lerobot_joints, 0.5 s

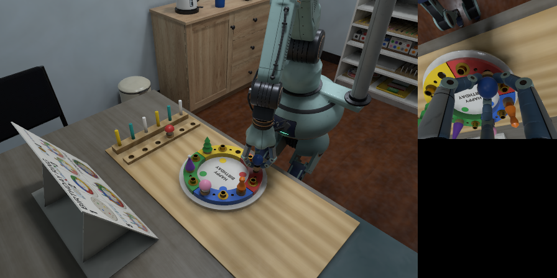R joints -18 21 127 -8 24 -17, 339 119 82, 0 0 -100, 75 66 0, 22, tips 0 -19 146, 17 9 145, -16 9 145. Torso joints 236. Base. Camera 934 518 744, -54 -56 -63, -72 69 0
{"j1.pos": -18.0, "j2.pos": 20.7, "j3.pos": 126.8, "j4.pos": -7.5, "j5.pos": 23.6, "j6.pos": -16.7, "grip.pos": 15, "thumb_x.pos": 0.0, "thumb_y.pos": -18.7, "thumb_z.pos": 145.6, "index_x.pos": 16.6, "index_y.pos": 9.5, "index_z.pos": 145.5, "middle_x.pos": -16.1, "middle_y.pos": 9.1, "middle_z.pos": 145.2, "t1.pos": 235.8, "forward.pos": 0.0, "left.pos": 0.0, "turn_left.pos": 0.0}

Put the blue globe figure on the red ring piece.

{"j1.pos": -17.8, "j2.pos": 22.3, "j3.pos": 126.7, "j4.pos": -7.9, "j5.pos": 22.1, "j6.pos": -16.5, "grip.pos": 5, "thumb_x.pos": 0.0, "thumb_y.pos": -13.6, "thumb_z.pos": 143.5, "index_x.pos": 8.6, "index_y.pos": 4.5, "index_z.pos": 141.5, "middle_x.pos": -8.5, "middle_y.pos": 5.3, "middle_z.pos": 141.6, "t1.pos": 235.8, "forward.pos": 0.0, "left.pos": 0.0, "turn_left.pos": 0.0}
